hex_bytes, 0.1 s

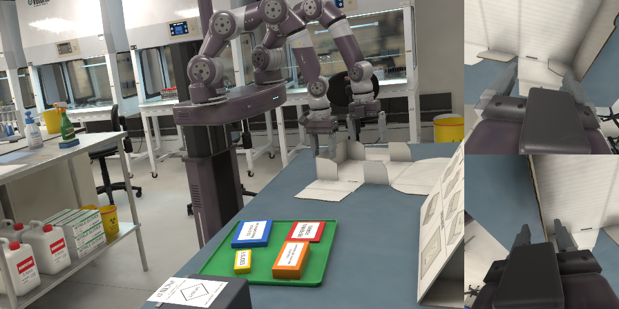R 249 393 1472, 0 100 1, 79 1 -61, 50. L 414 374 1543, 3 100 -2, -80 3 59, 94. Base. Camera 461, -3 23 97, 99 14 0

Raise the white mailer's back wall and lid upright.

80080080080080080076980080080080080080000A800800800
